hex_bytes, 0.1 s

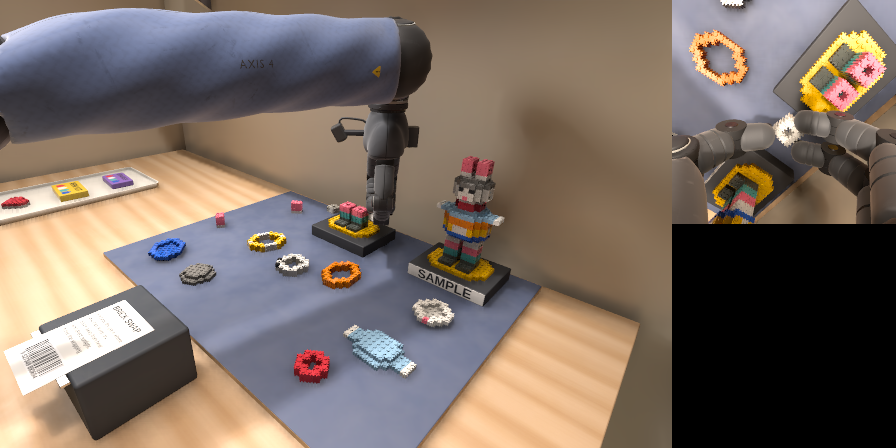R 81 271 603, 0 100 -1, 9 1 100, 15, tips 0 -20 159, 15 18 160, -15 18 160. Base. Camera 356, 1 43 90, 100 -2 0

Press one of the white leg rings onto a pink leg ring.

86D8A37EA7EF805789FFF800800800800800800800800800800800800
